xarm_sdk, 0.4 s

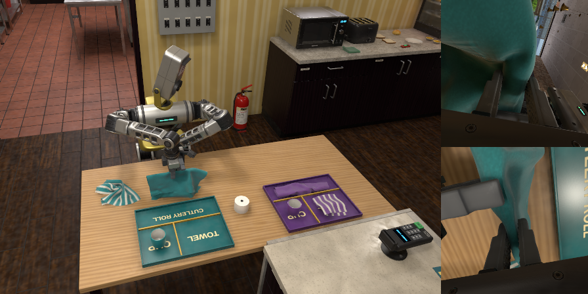R 489 -41 132, -7 0 -100, 100 1 -7, 11. L 479 11 135, 100 0 -4, 4 0 100, 29. Base. Camera 1707 -229 1178, -77 26 -58, 29 95 4
right.set_servo_cartesian([488.9, -41.3, 131.7, -175.8, 0.0, 90.3])
right.set_gripper_position(84)
left.set_servo_cartesian([479.4, 11.0, 134.8, 92.1, -0.1, 90.1])
left.set_gripper_position(221)
base.move(0.0, 0.0, 0.0)

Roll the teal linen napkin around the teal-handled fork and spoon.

right.set_servo_cartesian([489.0, -41.2, 132.1, -175.8, 0.0, 90.1])
right.set_gripper_position(62)
left.set_servo_cartesian([479.4, 11.0, 134.7, 92.1, -0.2, 90.1])
left.set_gripper_position(440)
